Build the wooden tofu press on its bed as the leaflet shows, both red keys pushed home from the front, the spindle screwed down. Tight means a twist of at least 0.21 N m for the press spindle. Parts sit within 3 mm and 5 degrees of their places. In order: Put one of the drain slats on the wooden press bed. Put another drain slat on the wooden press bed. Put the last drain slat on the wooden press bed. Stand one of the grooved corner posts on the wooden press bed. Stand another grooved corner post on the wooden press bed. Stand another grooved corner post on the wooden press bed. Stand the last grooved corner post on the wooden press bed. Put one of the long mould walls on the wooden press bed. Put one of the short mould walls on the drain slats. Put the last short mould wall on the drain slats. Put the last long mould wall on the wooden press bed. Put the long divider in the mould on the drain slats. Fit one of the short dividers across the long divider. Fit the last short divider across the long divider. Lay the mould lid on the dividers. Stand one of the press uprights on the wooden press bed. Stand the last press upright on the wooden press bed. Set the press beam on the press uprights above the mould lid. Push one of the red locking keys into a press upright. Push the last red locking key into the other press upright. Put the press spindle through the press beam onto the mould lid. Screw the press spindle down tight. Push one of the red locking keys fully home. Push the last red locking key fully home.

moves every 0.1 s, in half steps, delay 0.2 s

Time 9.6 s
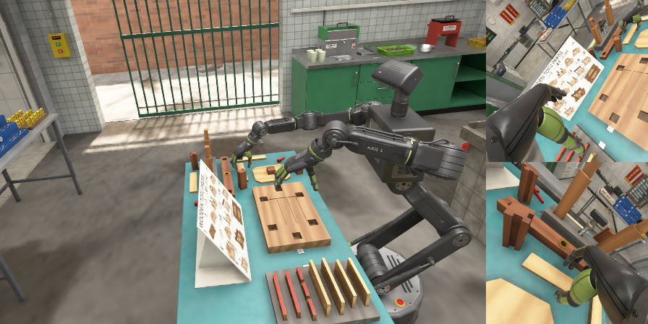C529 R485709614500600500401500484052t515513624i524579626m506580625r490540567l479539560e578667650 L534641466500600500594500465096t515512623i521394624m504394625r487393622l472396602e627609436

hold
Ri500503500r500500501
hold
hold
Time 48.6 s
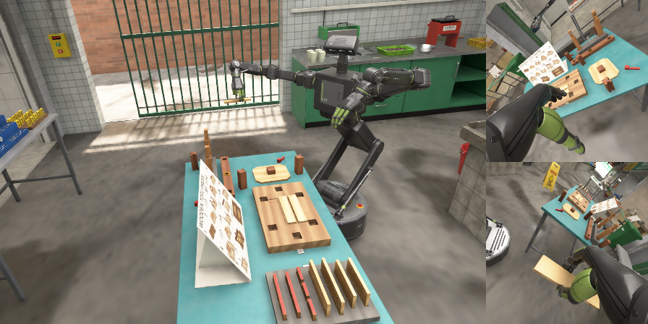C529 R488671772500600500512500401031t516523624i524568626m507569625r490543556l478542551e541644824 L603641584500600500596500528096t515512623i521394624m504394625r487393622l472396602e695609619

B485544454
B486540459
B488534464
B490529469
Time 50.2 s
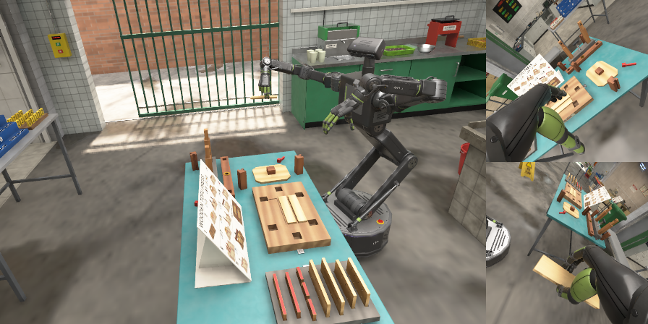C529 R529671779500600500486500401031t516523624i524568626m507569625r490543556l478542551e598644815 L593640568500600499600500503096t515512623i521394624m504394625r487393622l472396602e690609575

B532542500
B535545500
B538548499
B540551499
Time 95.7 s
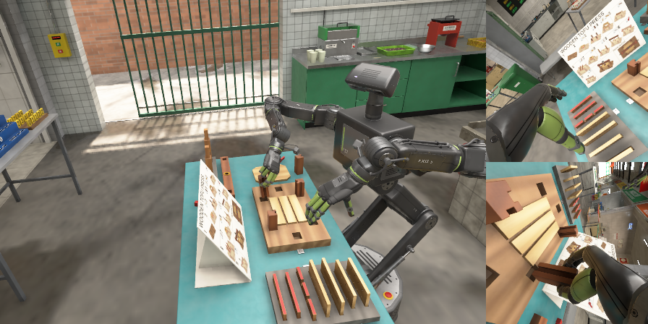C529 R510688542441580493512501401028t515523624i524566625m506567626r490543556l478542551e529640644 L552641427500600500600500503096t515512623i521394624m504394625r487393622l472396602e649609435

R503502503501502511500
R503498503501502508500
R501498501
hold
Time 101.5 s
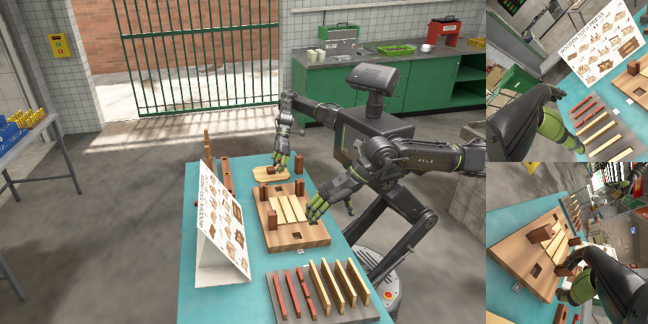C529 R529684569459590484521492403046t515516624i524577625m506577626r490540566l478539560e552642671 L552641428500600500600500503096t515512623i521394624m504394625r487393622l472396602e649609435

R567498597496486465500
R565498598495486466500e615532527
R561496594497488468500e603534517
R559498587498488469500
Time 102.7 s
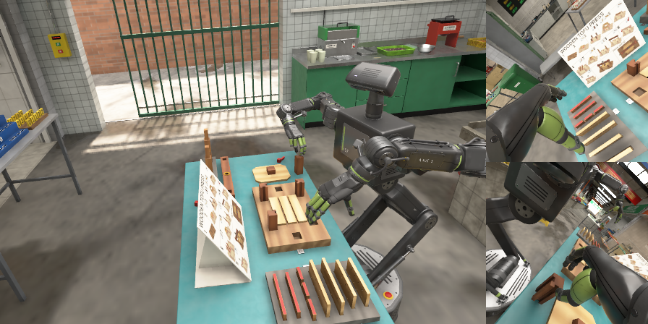C529 R558688608507596475531474408046t515516624i524577625m506577626r490540566l478539560e603653686 L552641428500600500600500503096t515512623i521394624m504394625r487393622l472396602e649608435

hold
hold
R499500499
R497500497
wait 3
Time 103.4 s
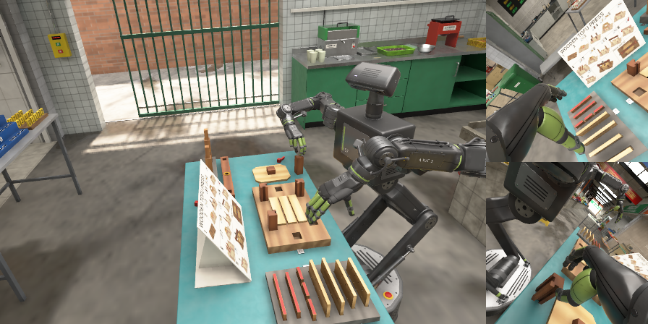C529 R558688608507597475531474408046t515516624i524577625m506577626r490540566l478539560e602653686 L552641428500600500600500503096t515512623i521394624m504394625r487393622l472396602e649608435

R499520501501500499500
R499540501
R499548501
R500548500t500505500i500496500m500495500
R500538500e496502499
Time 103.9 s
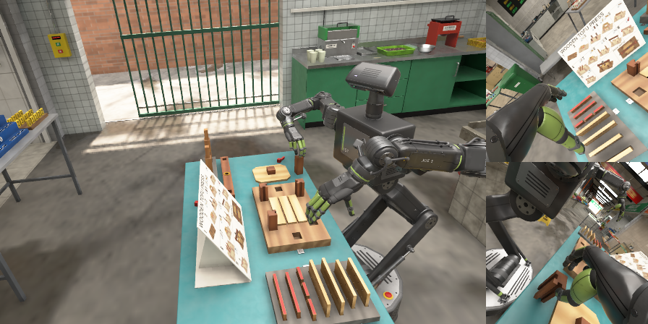C529 R558693608508597476530474408046t515516624i524577625m506577626r490540566l478539560e602652686 L552641428500600500600500503096t515512623i521394624m504394625r487393622l472396602e649608435

R500524500t500505500i500495500m500494500e500506500
R499512501t500504500i500496500m500494500
Rt500504500i500496500m500494500
Rt500504500i500496500m500494500
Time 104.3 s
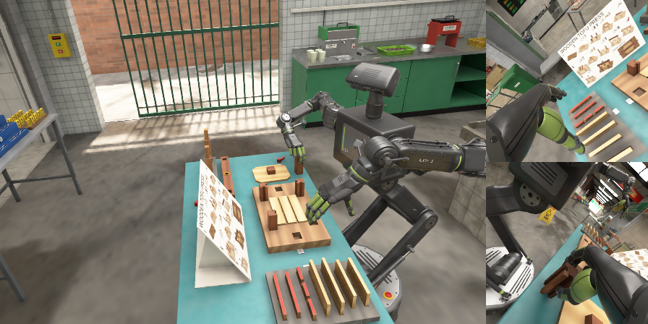C529 R558700608508597476530474408038t515520624i524574625m506573626r490540566l478539560e601652686 L552641428500600500600500503096t515512623i521394624m504394625r487393622l472396602e649609435

Rt500499500i500496500m500499499
Ri500496500
Ri500496500
R500496497i500496500
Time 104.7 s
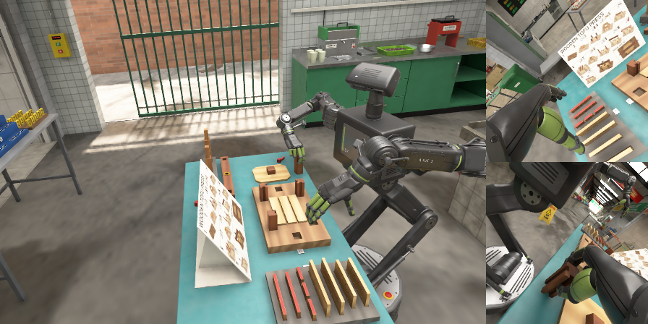C529 R558701608508597476530474408031t515523625i524569625m506568626r490540566l478539560e601652686 L552641428500600500600500503096t515512623i521394624m504394625r487393622l472396602e649609435

R499474492500496500500t500506499i500499500m500498500
R499448483500492500500t501515498i499496499m500495499r500501498l501500498
R497426458500480500500t502522495i499493498m500492498r500500497
R497414431500470500500i499492497m500491497l501500497
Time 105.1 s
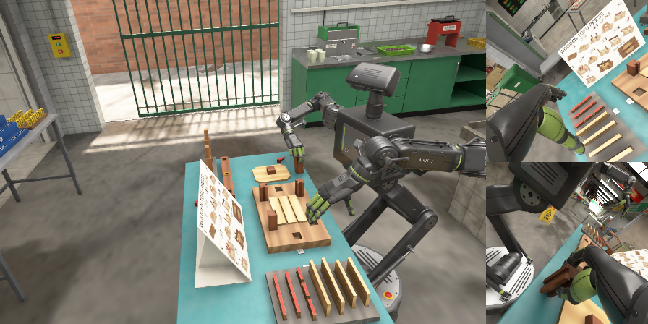C529 R558701608508597476531474408031t515521624i524566625m506568625r490540566l478539560e600652686 L552641428500600500600500503096t515512623i521394624m504394625r487393622l472396602e649609435

R498412415499464499500t501519494i499489497m500489496r500500497
R498412412499462499500r500500497l501500497
R499416408500460500500m499490497
R500424401500460500500r500500497l500500498
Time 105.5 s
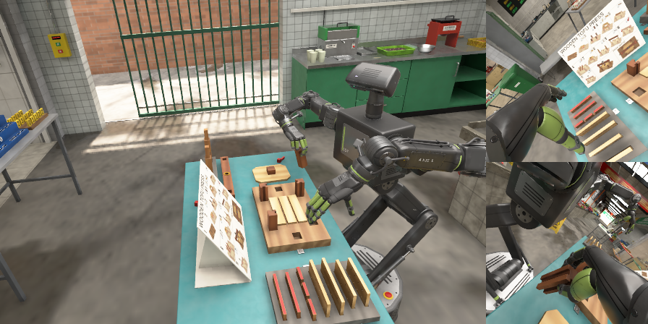C529 R558684597512597478546475415024t516527624i524566625m506567625r490540563l479539557e580648684 L552641428500600500600500503096t515512623i521394624m504394625r487393622l472396602e649609435

R499438392499460499500i498491497l500500498e361432395
R500450385499460499500
R501466381499460501500t501519495m500491497r500501497l500501498
R501484378497460500500
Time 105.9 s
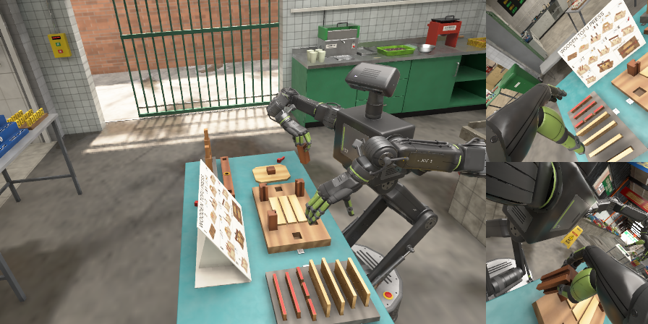C529 R558668577518597483569475432024t516527624i524565625m506566625r490540560l479539554e547636666 L552641428500600500600500503096t515512623i521394624m504394625r487393622l472396602e649609435

R501498378499460499500e419504335
R503508379500462500500r500501499l500501499e438528332
R503520379499462501500e457546328
R501530381497460500500
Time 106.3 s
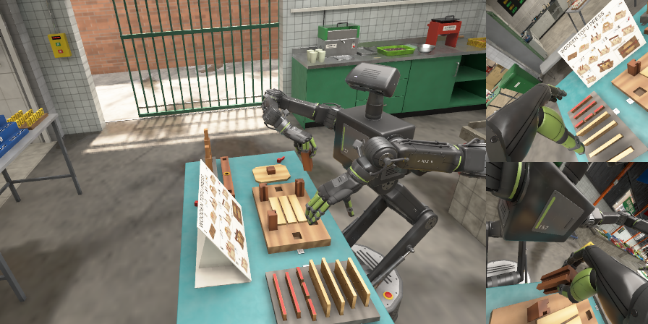C529 R557662548524597490588474459024t516527624i523565625m506565625r490541557l478540552e526629633 L552641427500600500600500503096t515512623i521394624m504394625r487393622l472396602e649609435

R502540387497462500500r500501499l500501499
R503550391499462501500
R502556398499462501500e539524345
R500556406499466501500e552522357
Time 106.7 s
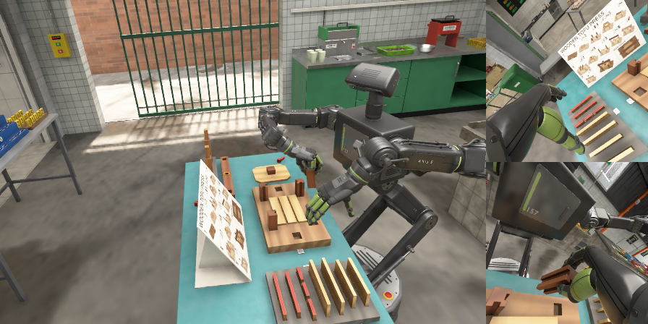C529 R557668521526596497595473486024t516527624i523565625m506565625r490542556l478542551e521638597 L552641427500600500600500503096t515512623i521394624m504394625r487393622l472396602e649609435

R502556432497476503500e548522395
R500556460497484503500
R499544486
R499526499
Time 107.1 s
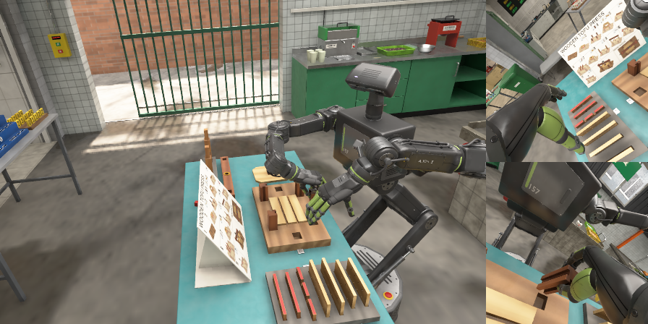C529 R558680501527596503596473510024t516527624i523565625m506565625r490542556l478542551e530644568 L552641427500600500600500503096t515512623i521394624m504394625r487393622l472396602e649608435

R499512504
hold
hold
hold
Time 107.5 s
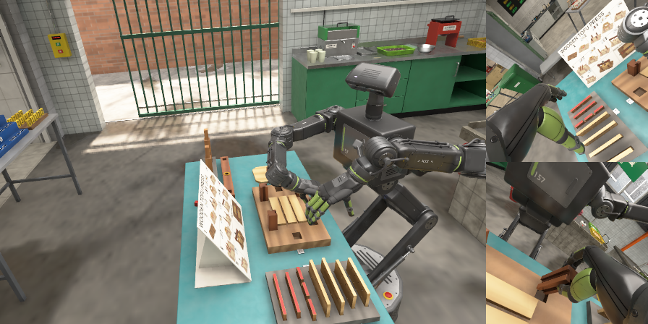C529 R558687499526597503596474513024t516527624i523565625m506565625r490542556l478542551e532647564 L552641428500600500600500503096t515512623i521394624m504394625r487393622l472396602e649608435

hold
hold
R502496504
R503496505
hold
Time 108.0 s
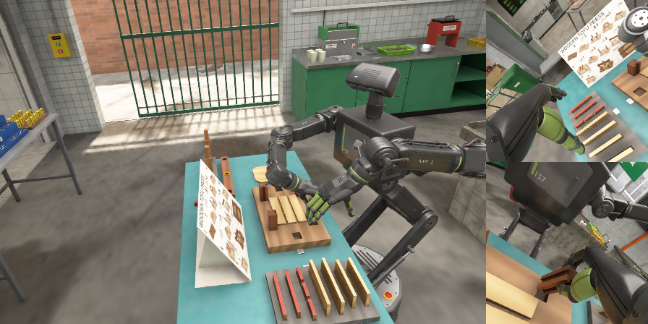C529 R558687499526597503596474513024t516527624i523565625m506565625r490542556l478542551e532647564 L552641427500600500600500503096t515512623i521394624m504394625r487393622l472396602e649608435

hold
hold
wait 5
R502498504495500503500
R500500506488502505500t500519494r499501500
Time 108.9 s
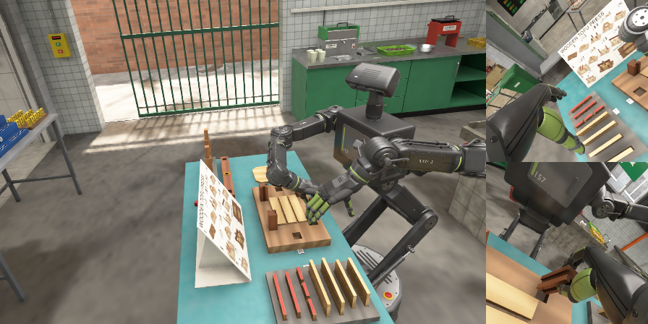C529 R558687500526597503596474513024t516527624i523565625m506565625r490542556l478542551e532647565 L552641427500600500600500503096t515512623i521394624m504394625r487393622l472396602e649608435

R500500506485502505500
R502500507485502505500
R502498507485504508500
R502500507485504508500
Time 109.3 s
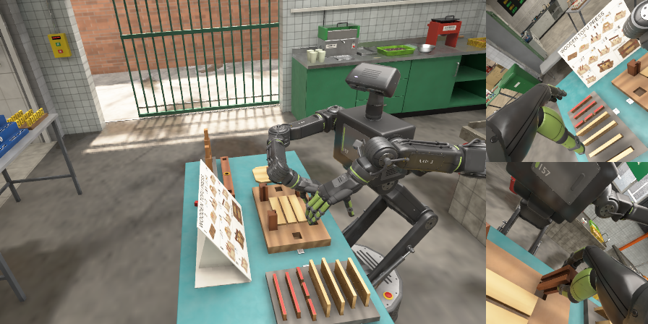C529 R558688500522597494597479514024t516527624i523565625m506566625r490543556l478542551e530647568 L552641427500600500600500503096t515512623i521394624m504394625r487393622l472396602e649608435

R502500504488502505500
R502500504489502503500e492494515
hold
hold
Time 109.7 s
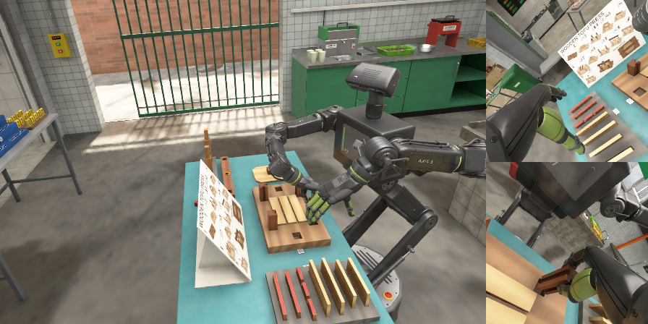C529 R558688500518597485598484513024t516527624i523565625m506566625r490543556l478542551e527647574 L552641427500600500600500503096t515512623i521394624m504394625r487393622l472396602e649609435

hold
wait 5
R500510503
R500522503499502499500
R500522503i500492498
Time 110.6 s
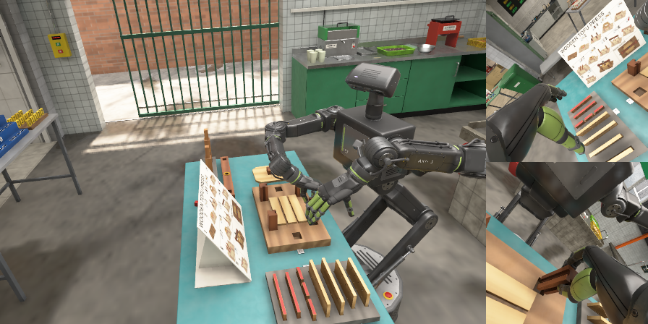C529 R558688500517597483598485513024t516527624i523565625m506566625r490543556l478542551e526646576 L552641427500600500600500503096t515512623i521394624m504394625r487393622l472396602e649609435

R502512504
R502504504
hold
hold
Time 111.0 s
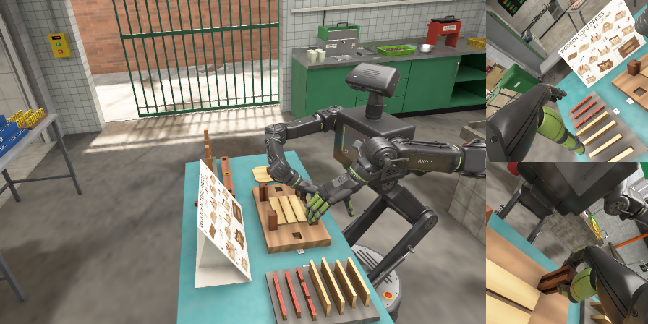C529 R557692500517597482598485512024t516527624i524565625m506566625r490543556l478542551e526649576 L552641427500600500600500503096t515512623i521394624m504394625r487393622l472396602e649609435

R501510501
R500522503
R500522503
R500516503t500514496i499494498m500493497
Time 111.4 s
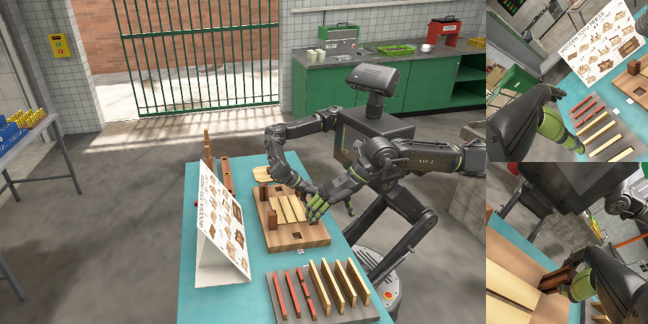C529 R558693500517597482598485512024t516527624i524565625m506566625r490543556l478542551e526650576 L552641427500600500600500503096t515512623i521394624m504394625r487393622l472396602e649609435

Rt500505499i500498499m500497499
Rt500499500i500501500m500501500
Rt500497500i500503500m500503500
Rt500495500i500505500m500505500
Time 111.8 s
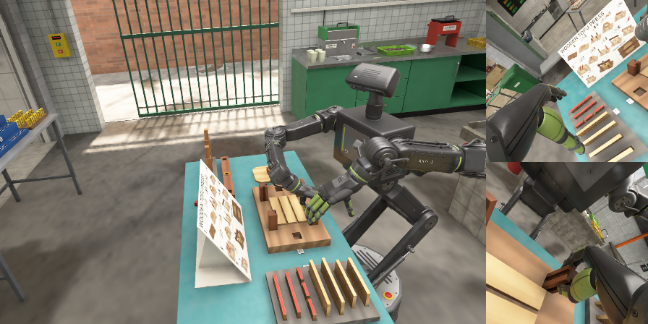C529 R557698500517597482598485512024t516527624i524565625m506566625r490543556l478542551e526653576 L552641427500600500600500503096t515512623i521394624m504394625r487393622l472396602e649609435

Rt499489500i500512500m500511500r500498504l501498503
Rt499488500i500509500m500509500r500499504l501497505
Rt499489500i499506500r500498507l500499503
Rt500498500m500501500l500499505
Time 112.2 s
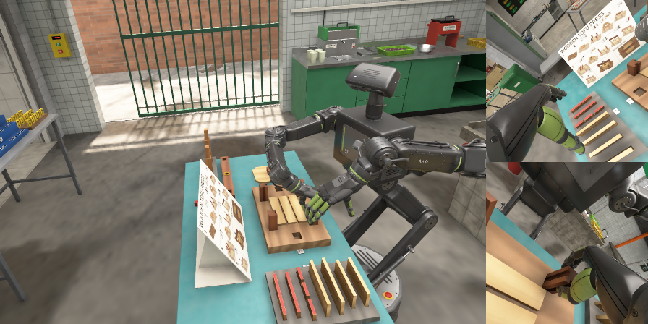C529 R558698500517597482598485512035t516521624i525571625m506572625r490542557l478542551e526652576 L552641427500600500600500503096t515512623i521394624m504394625r487393622l472396602e649609435

Rt500503500r500500503
Rr500500502l501499504
Rr500500502
hold
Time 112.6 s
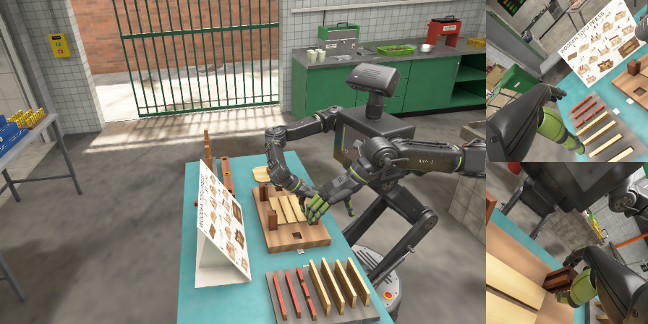C529 R557698500517597482598485512050t515513624i524577625m506577625r490540563l478540556e526652576 L552641427500600500600500503096t515512623i521394624m504394625r487393622l472396602e649609435

Rr500500502
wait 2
Lr500502500
Li501500500m501500500r500520501l501508504
Li502500500r501552487l503537506
Lm502500500r502563458l507561486
